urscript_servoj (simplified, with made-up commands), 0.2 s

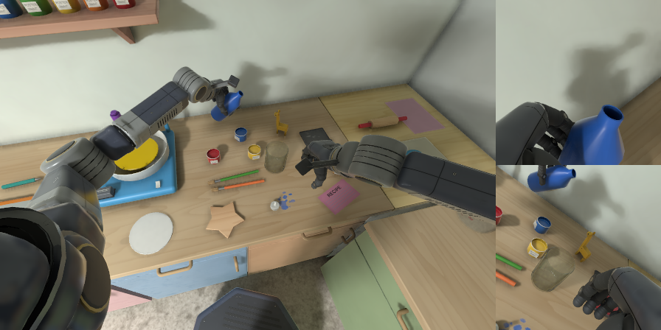R joints 44 84 -96 116 49 -65 62, 461 -79 195, 2 4 -100, 94 34 4, 56, tips 15 12 124, 21 82 125, 4 82 125, -12 83 122, -28 85 109. L joints 37 68 -74 65 44 -49 45, 711 221 170, 20 -21 -96, -97 -19 -16, 48, tips 15 -16 124, 21 -79 125, 3 -79 125, -13 -75 121, -27 -72 109. Torso joints 579. Camera 107 15 670, 58 12 -80, 20 -98 0
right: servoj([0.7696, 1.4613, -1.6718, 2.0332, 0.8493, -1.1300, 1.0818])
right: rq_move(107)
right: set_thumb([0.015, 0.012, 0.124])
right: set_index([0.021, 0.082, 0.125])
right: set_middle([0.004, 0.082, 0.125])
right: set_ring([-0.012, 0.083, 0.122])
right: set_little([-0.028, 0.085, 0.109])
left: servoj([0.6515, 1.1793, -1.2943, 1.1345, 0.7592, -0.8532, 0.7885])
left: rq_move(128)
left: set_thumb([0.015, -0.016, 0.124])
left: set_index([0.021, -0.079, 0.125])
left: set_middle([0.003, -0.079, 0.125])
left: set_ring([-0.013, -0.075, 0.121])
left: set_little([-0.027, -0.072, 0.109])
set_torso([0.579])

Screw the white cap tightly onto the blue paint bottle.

right: servoj([0.7219, 1.4271, -1.7510, 1.9805, 0.8556, -0.9841, 0.9222])
right: set_thumb([0.015, 0.011, 0.124])
right: set_index([0.021, 0.081, 0.125])
right: set_middle([0.004, 0.083, 0.125])
right: set_little([-0.027, 0.086, 0.110])
left: servoj([0.6249, 1.1641, -1.3304, 1.0771, 0.7089, -0.8284, 0.7637])
left: rq_move(167)
left: set_thumb([0.018, -0.052, 0.113])
left: set_index([0.020, -0.059, 0.121])
left: set_middle([0.004, -0.066, 0.122])
left: set_ring([-0.012, -0.071, 0.121])
